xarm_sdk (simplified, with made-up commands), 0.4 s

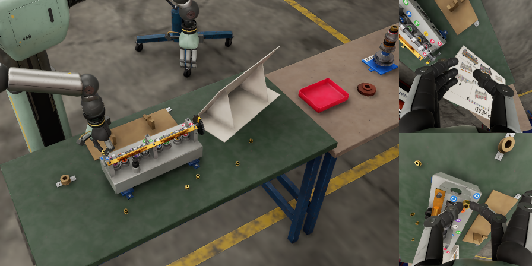R 572 -56 164, 0 2 -100, -98 -18 0, 10, tips 0 -13 145, 23 103 129, 0 15 145, -23 103 128. L 559 414 318, 1 -1 -100, -60 80 -1, 28, tips 0 24 145, 23 -22 146, 0 -22 146, -23 -23 147. Base. Camera 1643 -614 1438, -49 49 -72, 71 71 0
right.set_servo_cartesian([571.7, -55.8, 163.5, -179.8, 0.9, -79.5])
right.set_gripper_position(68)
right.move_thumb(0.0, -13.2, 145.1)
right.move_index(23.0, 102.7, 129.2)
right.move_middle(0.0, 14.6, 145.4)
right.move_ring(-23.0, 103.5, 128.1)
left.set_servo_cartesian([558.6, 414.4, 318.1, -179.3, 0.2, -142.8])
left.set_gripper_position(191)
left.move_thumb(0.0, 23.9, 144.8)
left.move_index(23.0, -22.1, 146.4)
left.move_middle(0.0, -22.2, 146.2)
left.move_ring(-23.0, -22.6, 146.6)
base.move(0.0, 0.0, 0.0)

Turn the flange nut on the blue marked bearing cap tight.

right.set_servo_cartesian([571.6, -56.3, 164.1, -180.4, 0.4, -134.1])
right.set_gripper_position(0)
right.move_thumb(0.0, -7.7, 143.0)
right.move_index(23.0, 104.3, 127.6)
right.move_middle(0.0, 9.0, 144.1)
right.move_ring(-23.0, 103.5, 128.0)
left.set_servo_cartesian([558.6, 414.3, 318.0, -179.3, 0.2, -142.8])
left.set_gripper_position(194)
left.move_thumb(0.0, 23.6, 144.5)
left.move_index(23.0, -21.9, 146.3)
left.move_middle(0.0, -23.1, 146.2)
left.move_ring(-23.0, -22.7, 146.5)
